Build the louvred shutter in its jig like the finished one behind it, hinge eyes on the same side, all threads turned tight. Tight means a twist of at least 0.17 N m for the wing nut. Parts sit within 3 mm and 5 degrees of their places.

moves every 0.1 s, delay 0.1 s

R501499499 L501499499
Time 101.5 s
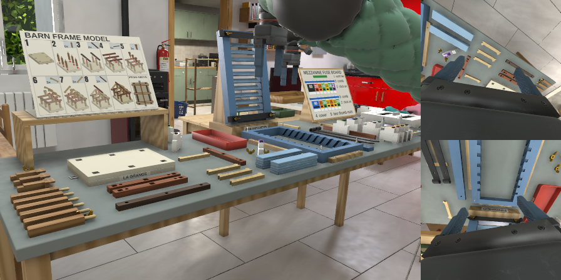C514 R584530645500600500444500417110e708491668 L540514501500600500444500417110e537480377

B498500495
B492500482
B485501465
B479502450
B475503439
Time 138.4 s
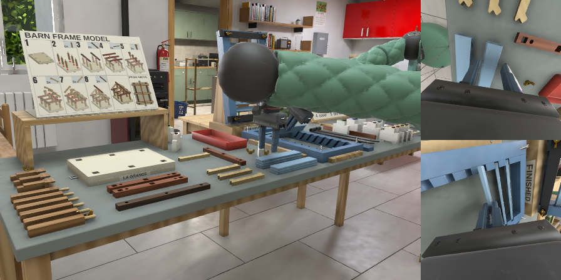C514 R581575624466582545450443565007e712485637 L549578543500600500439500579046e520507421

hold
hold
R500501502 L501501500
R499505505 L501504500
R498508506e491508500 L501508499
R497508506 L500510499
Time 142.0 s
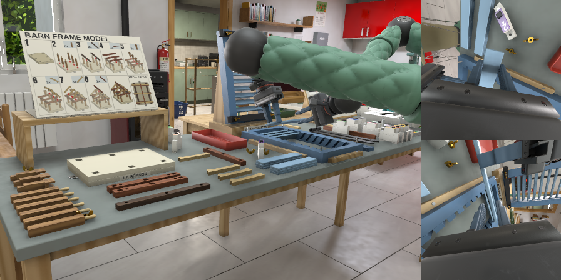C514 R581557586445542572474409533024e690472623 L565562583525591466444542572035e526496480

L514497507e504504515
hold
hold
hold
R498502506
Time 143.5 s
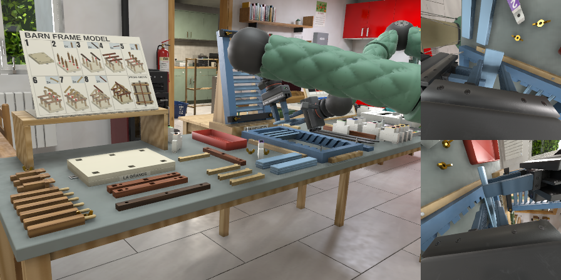C514 R577560591444542572475409533007e691475625 L569561586526591467444542572035e527496482

hold
hold
L502499499500500500511
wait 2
L501498500
R502499500 L500497500
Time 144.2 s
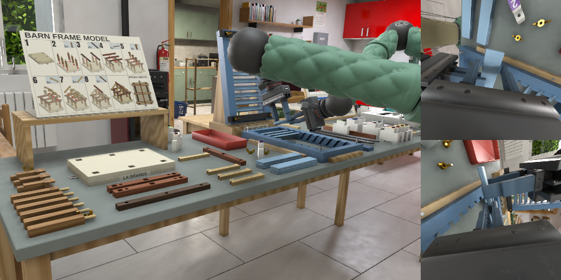C514 R577560591444542572475409533007e691475625 L569562586526591467444542572046e527496482

R507499504 L493492497
R513499509499500499500 L485488492
R518500515496500497500 L481488480503500502500
R520502520493500496500 L482491467505500504500e490499464
R517503521491501494500 L489498457507500505500e489500454
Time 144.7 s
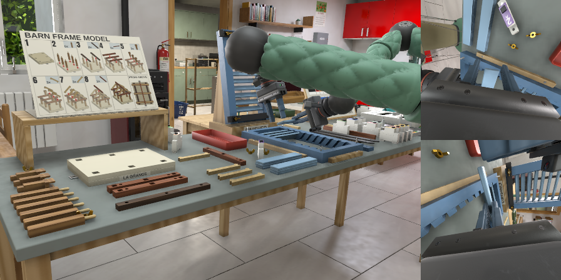C514 R583561598446547569471412538007e700475629 L562558578523592470443538573046e524495471

R513505520489501492500 L495505451509500506500e489504448
R508505517489500491500 L498509450509501507500e490509446
R505505516489500492500 L498509450509501507500e492511445
R505506516488500492500 L499510450509500507500e494514443
R505506515488500492500 L500509450509500506500e497515442
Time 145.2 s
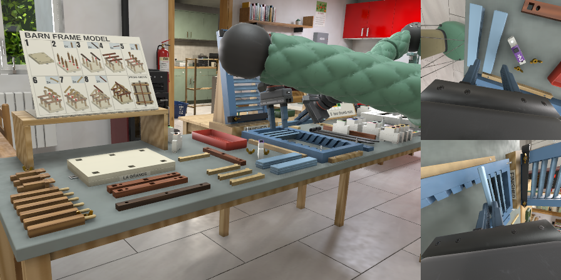C514 R587565607455568558459427554007e712476634 L560563552511598486440518578046e520498438

R505508516489500491500 L499508450508500507500e500516442
R503510517489500492500 L499510451508500507500e503516443
R499514516492500494500 L500521459507500505500
R497517515495500496500 L500531470506500504500
R495516511 L500531485
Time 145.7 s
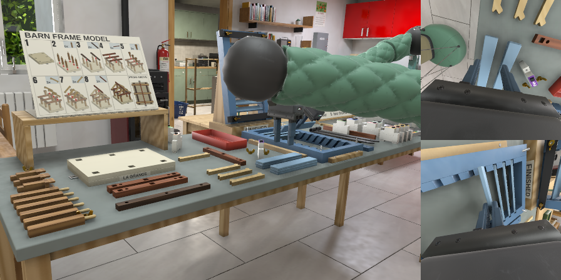C514 R587571615464581547451441564007e715479636 L560570531501600499439502580046e522505413

R496512509e491510501 L501525494
R499506504 L502513500
R501500501
hold
hold
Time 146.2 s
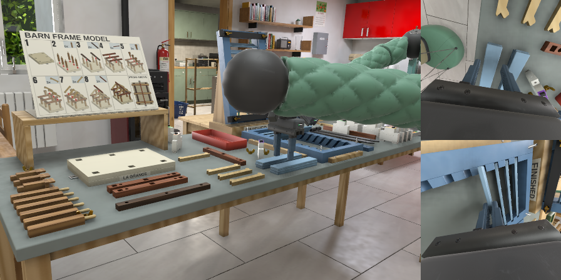C514 R586575618465582546450442565007e714482637 L560579528500600500439500580046e522510408

hold
hold
R500502503499500500500 L501502500
R499505505 L500505500
R498507506 L500508500
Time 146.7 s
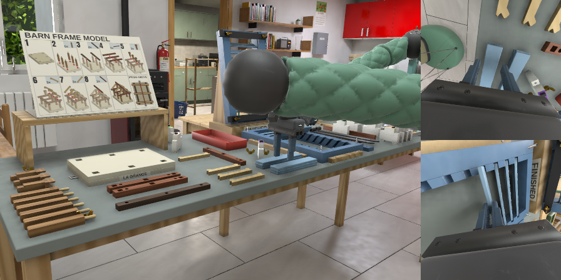C514 R585577619465582545450443565007e713484637 L560581528500600500439500580046e522511409

R497508505 L500509499
R496511506 L501510499
R495514508 L501510500
R495515509 L501508501500499500500e498501506
R496513508 L500505500e499499506
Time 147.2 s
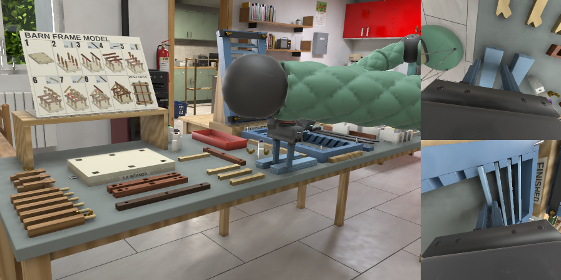C514 R582584623465582545450443565007e711489638 L559587528500600500439500579046e522513409

R498507505 L501502500
hold
hold
R501498499500500500510 L501498499500500500460
R501498499500500500509 L501498499500500500460
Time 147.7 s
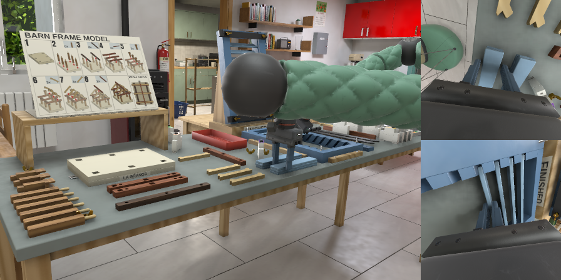C514 R581586624465582545450443565012e710490638 L559588528500600500439500579046e522512409

L501498500500500500460
L501498500500500500465
R502497499 L501497500
R505491496 L502489500
R508482490e501491498 L502478500
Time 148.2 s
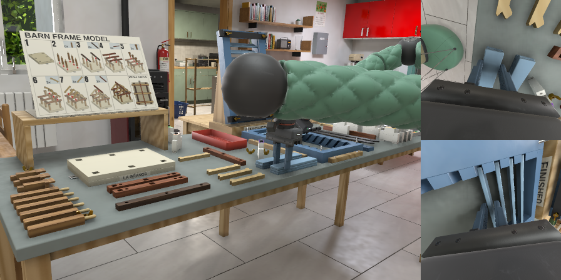C514 R582585623465582545450443565016e711489638 L559586528500600500439500579035e522512409

R513472482502500502500e504484496 L501464500
R518467474505500504508e507481496 L500456503499500500500
R521469469508500506500e506483496 L498457513496500497500
R521472466511501508500e499485495 L496464526492501494500
R521476464513501509500e493487493 L493476537489501492500
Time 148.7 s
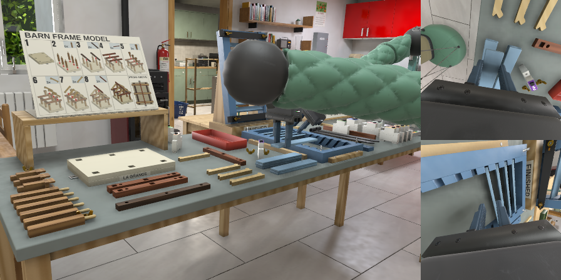C514 R590571612460575552454434560024e715480637 L558569532503600497439505579035e522507411

R521476462515500510500e489487492 L492487543487500491500
R522476462515500511500e486488491 L492494544486500490500
R520475461514500511500e481488489 L494494544487500490500
R511477458512500509500e470489485 L502494544489500492500
R499480457511500507500e458493481 L512494543491500494500
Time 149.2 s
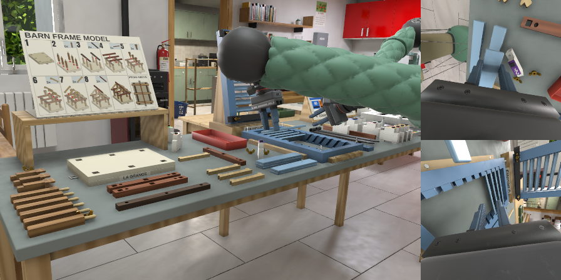C514 R600558590447549569470413539024e707470630 L554563557522593472443536574035e520499448

R481488462507500505500e451498479 L525495539494501496500
R470496471 L536497533497500498500
R472502487 L540497528e509498542
R481504499 L540496525e510497538
R491502503 L534496520e509498532
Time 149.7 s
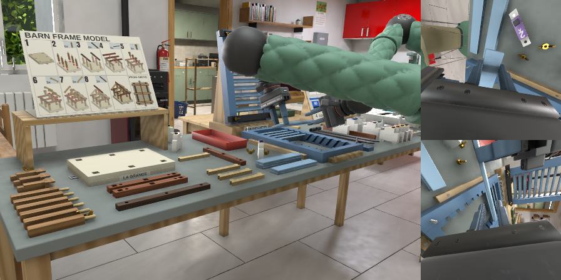C514 R588557578445543572474410534024e689470622 L570562574526590466445543572035e524495472

L524497514
R501498500501500500500 L512497506
hold
hold
hold
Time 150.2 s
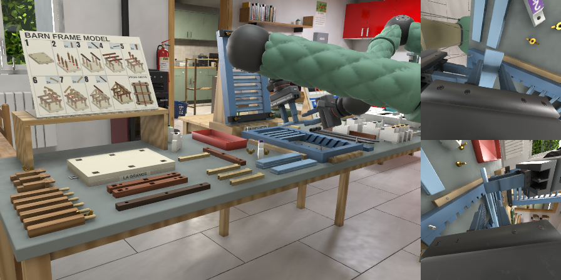C514 R587557578445542572474409533024e688471621 L576561578526591466445542572035e526495476

hold
R502499500
hold
R502499499
hold
hold
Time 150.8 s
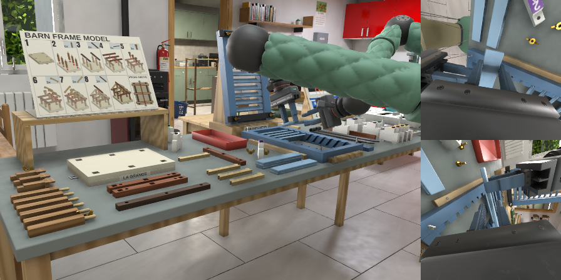C514 R588557578445542572474409533024e689471621 L576561578526591466445542572035e526495477

hold
R498501505
R494504510
R493506513 L502499500
R494505511
R497502506
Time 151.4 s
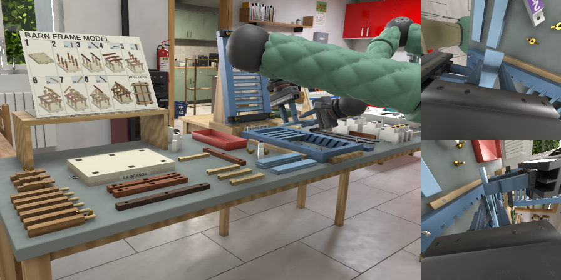C514 R585559582445542572474409534024e689473622 L576561578526591466445542572035e526495477

hold
R501498499
R501498499499501500476
hold
R501499500500500501500
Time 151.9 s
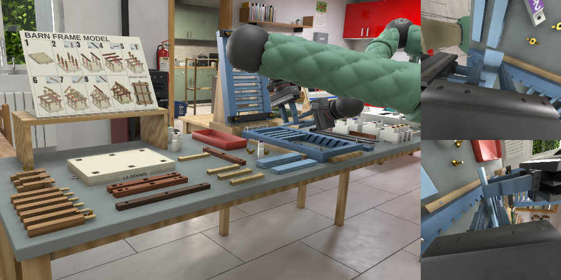C514 R584560583446543572474410534024e689474623 L576561578526591466445542572035e526495477

hold
hold
hold
hold
hold
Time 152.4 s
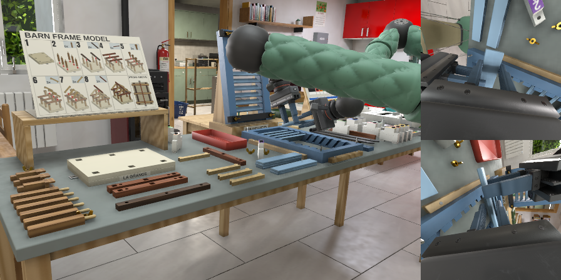C514 R584560584445542572475409534008e689474623 L576562578526591466445542572035e526495477

hold
hold
L502498500500500500511
hold
hold
hold
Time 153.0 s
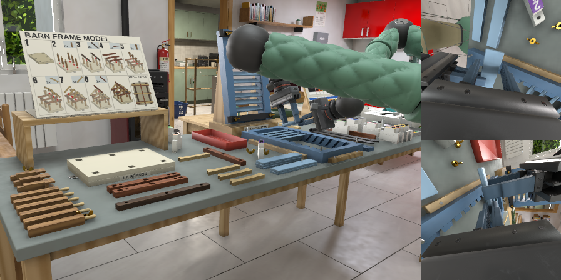C514 R584560584445542572475409534007e689474623 L576561578526590466445543572046e526495477

R503500504498500498500 L496495498
R507502511494500495500 L487489495
R510504519490500493500 L477487486503500501500
R512506524488500492500e532506517 L470492473506500504500e490501462
R513507525487500490500e534506517 L467501461510500508500e489503448
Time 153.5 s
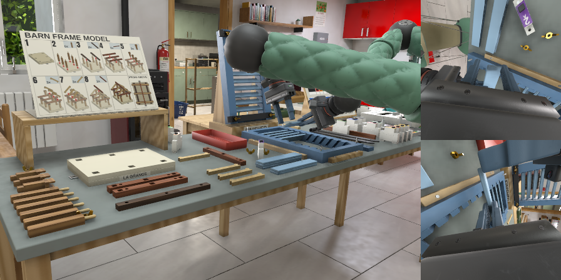C514 R586562589449553567468415543007e695474627 L569558574525592469445540573046e525495472

R513506525486500490500e533508516 L469509455513500510500e489508439
R513507526485500490500e532510516 L471513453514501511500e491513433
R513508526486499490500e529511514 L473514455514501511500e494516434
R510512527488499491500e521514512 L476521458513500510500e497521438
R505516524491500493500e510517509 L480530466511500508500e499523450
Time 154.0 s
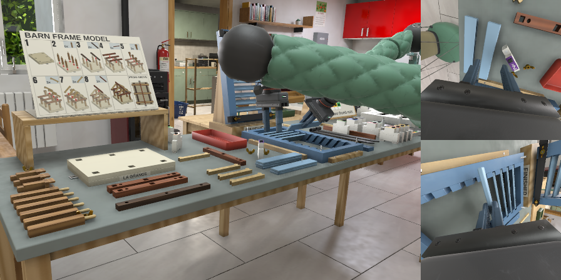C514 R592568604462578549452438562007e715478636 L552566549505600494440508580046e520500430

R500519520494500496500e501519507 L487533477507500505500
R496518515e495516504 L494530489503500503500
R496512509 L500521497
R499505503500500500500 L502509500
hold
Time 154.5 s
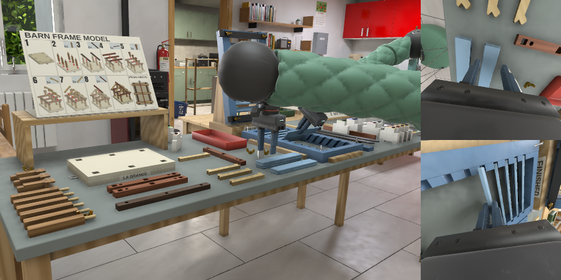C514 R591576611465582545450443565007e716483638 L548580543500600500440500580046e520507421

hold
hold
hold
hold
L501499500
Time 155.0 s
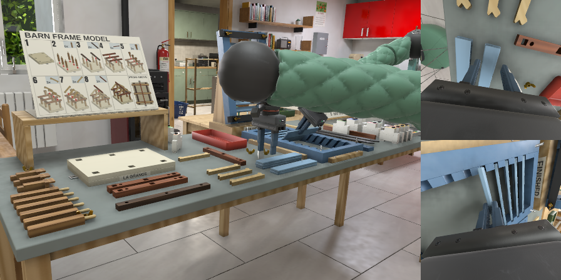C514 R591575611465582545450443565007e716483638 L548579542500600500440500580046e520507420

R501498500
L501498500
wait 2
R499502501500501500500 L501501500
R498505502 L502505499
R497508504 L502508499
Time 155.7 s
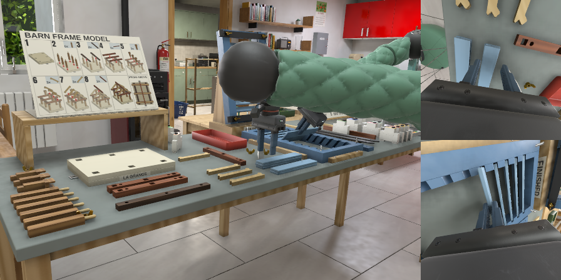C514 R590577612466582545451443566007e715484638 L548581543500600500440500580046e520507421

R497508505501500500500 L503510499
R497511507 L503510499
R496513508 L503510499
R495514508 L502508499
R495512508 L502506499
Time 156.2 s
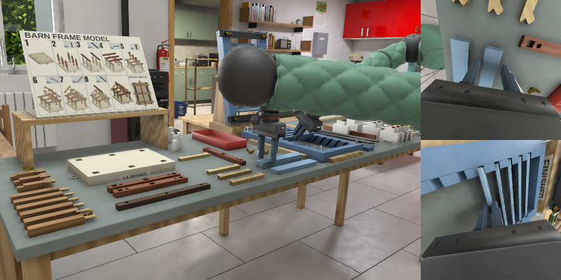C514 R587584615466582546450443565007e712488638 L549586542500600500440500580046e520510421

R498507504
L502499500
hold
R501498500500500500510 L501498500500499500460
R501498500500500500509 L501498500500499500460
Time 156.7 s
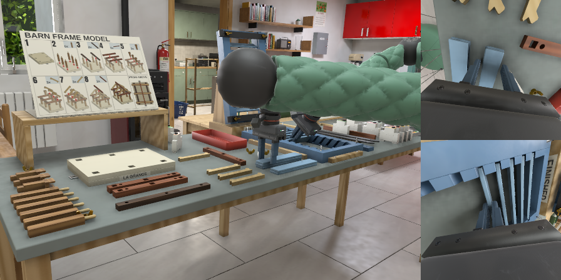C514 R586586617466582546450443565007e711490639 L549587542500600500439500580041e520510421

L501499500500500500460
hold
R502497499 L501497499
R505489495 L501488499
R509479488500500501500e502489498 L501476500e501492503
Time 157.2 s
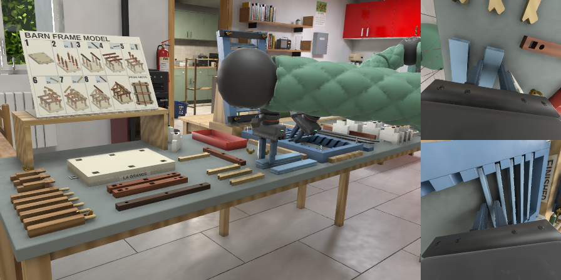C514 R587584616466582546450443565016e712489638 L549586542500600500439500580035e520510421

R515469479503500503500e504482496 L502461502500500499500e501486504
R519464471507500506508e504480494 L503453504498500498500e501484510
R520465467512500508500 L503455512493500495500e500483527
R518470468514500510500 L504466521488500492500e499483545
R517473468515500511500 L504478528486500490500
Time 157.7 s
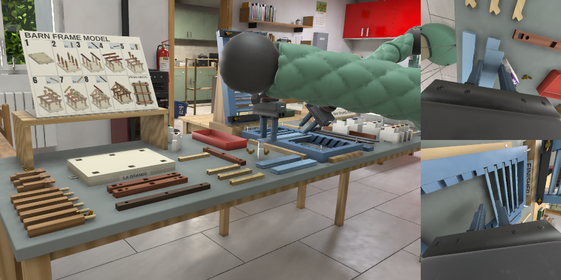C514 R595568602457570557458428556024e714477635 L550566547507599491440512579035e520501429

R516474467516500512500 L505488530485500490500
R511473463516500511500 L510493531486500490500
R503473459515500510500 L518493534487500490500
R486482460510500507500e452493478 L529494533491500493500e508496560
R471492466505500504500e449500478 L538495532495500496500e510495554
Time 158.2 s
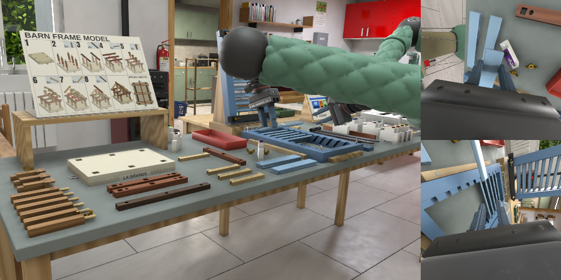C514 R597556583445544571473410535024e699470627 L556562564525592468445540573035e521497457

R469499481 L544496531e510496548
R477503497 L543497528499500500500e510499543
R490503503 L536497522e509501535
R498501501 L527497515e507502526
L514498507e503503513
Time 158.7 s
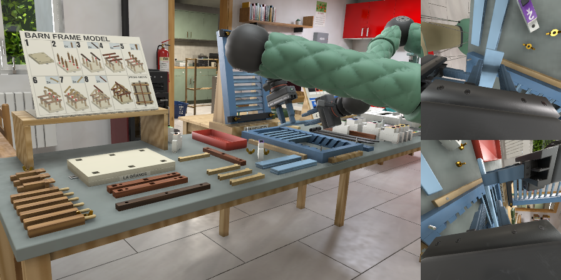C514 R587557579445543572474410534024e689471622 L575561578525590466445543572035e526494476

R500498499
hold
R501499500
hold
hold
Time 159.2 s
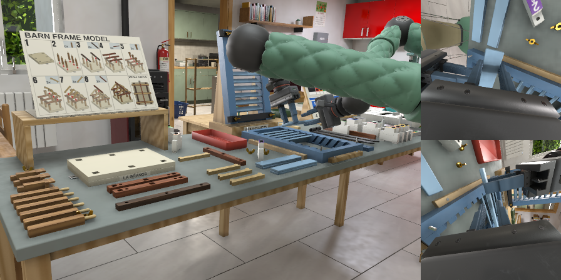C514 R587557578445543572474410534024e689471622 L576561578526590466445543572035e526494477

R502498500
R502498499 L502497499
R502498499
hold
hold
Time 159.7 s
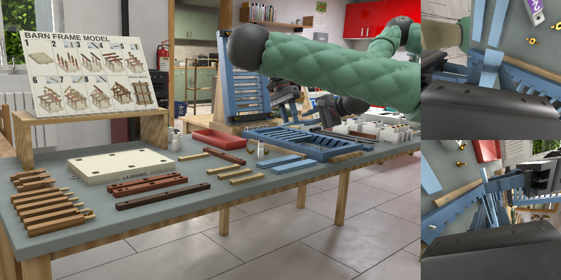C514 R587557578445543572474410534024e689471622 L576561578526591466445543572035e526494477

R498502505
R495505510
R494507512500501500500
R495506511
R497503506
hold
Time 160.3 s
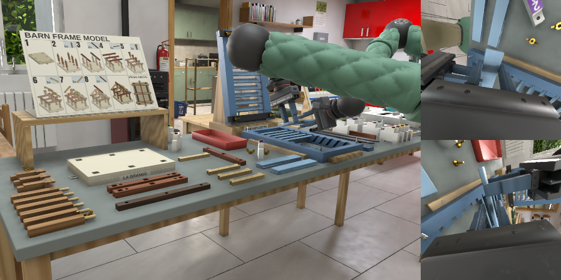C514 R584560583446543572474410534024e689474623 L576561578526590466445543572035e526494477

hold
R502498499501500500476
hold
R501499500
hold
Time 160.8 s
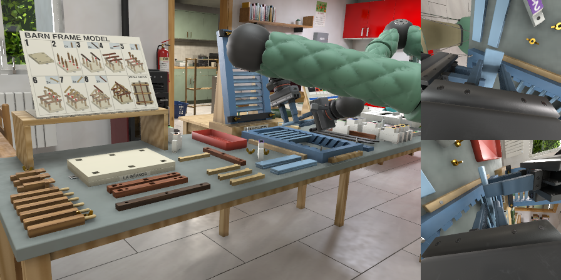C514 R584560583446542573474409533007e689474623 L576561578526591466445543572035e526494477

L502499500500500500511
hold
hold
hold
L499497499
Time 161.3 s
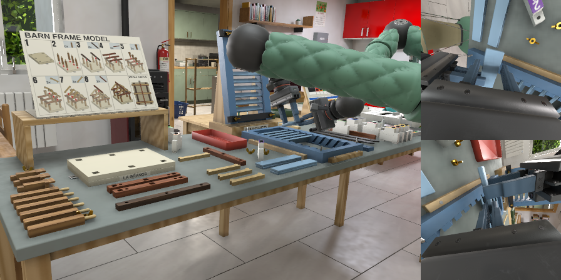C514 R584560583446542573474409533007e689474623 L576561578526590466445543572046e526494477

L491493495
R502499500499500500500 L482489489501500500500
R506501505495500498500 L474489477503500502500e493500473
R512503511492500495500 L472492465505500504500e490500457
R517505516489500492500 L480500455508499506500e489505446
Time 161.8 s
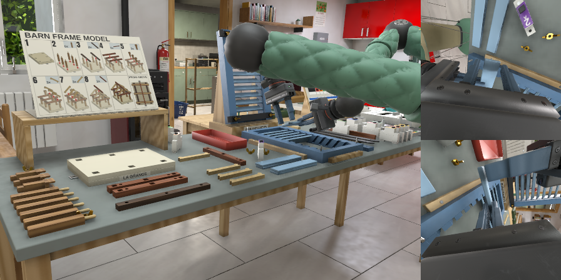C514 R585561584446545571473411536007e690475624 L569558573525591468445541573046e524494469

R518506517487500490500 L489507449510500508500e489510438
R518507518486500490500 L493512447511500509500e492513436
R519507519486500490500 L493512447512500509500e495515433
R519508518486500491500 L493513447512500509500e499517432
R517508519487500491500 L494514448511500509500
